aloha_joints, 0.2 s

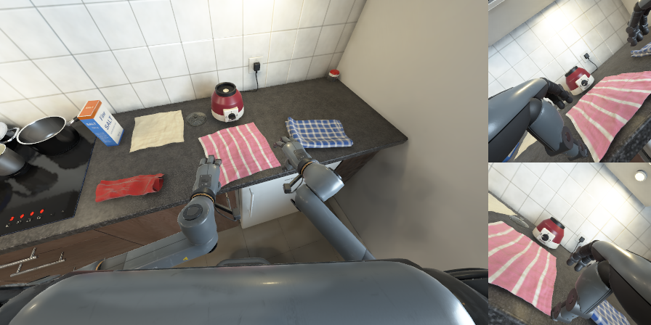R joints -16 33 -27 131 -11 -40 36, 496 -157 1007, 47 12 -87, 85 21 49, 76, tips 17 1 124, 28 93 125, 6 93 125, -17 93 121. L joints 1 45 -63 133 -47 -73 82, 419 84 1010, 51 0 -86, -86 0 -51, 75, tips 17 -1 124, 28 -93 125, 6 -93 125, -17 -93 121. Torso joints 767. Base. Head -2 55. Camera 122 -2 1511, 57 -2 -82, -3 -100 0
[0.014, 0.793, -1.102, 2.324, -0.814, -1.275, 1.424, 0.78, 0.017, -0.001, 0.124, 0.028, -0.093, 0.125, 0.006, -0.093, 0.125, -0.017, -0.093, 0.121, -0.272, 0.580, -0.475, 2.282, -0.196, -0.696, 0.629, 0.79, 0.017, 0.001, 0.124, 0.028, 0.093, 0.125, 0.006, 0.093, 0.125, -0.017, 0.093, 0.121, 0.767, 0.000, 0.000, 0.000, -0.033, 0.961]

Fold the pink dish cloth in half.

[-0.007, 0.773, -1.131, 2.189, -0.913, -1.219, 1.547, 0.78, 0.017, -0.001, 0.124, 0.028, -0.093, 0.125, 0.006, -0.093, 0.125, -0.017, -0.093, 0.121, -0.254, 0.589, -0.496, 2.196, -0.154, -0.654, 0.616, 0.83, 0.017, -0.001, 0.124, 0.028, 0.094, 0.125, 0.006, 0.096, 0.125, -0.017, 0.095, 0.121, 0.767, 0.000, 0.000, 0.000, -0.033, 0.961]
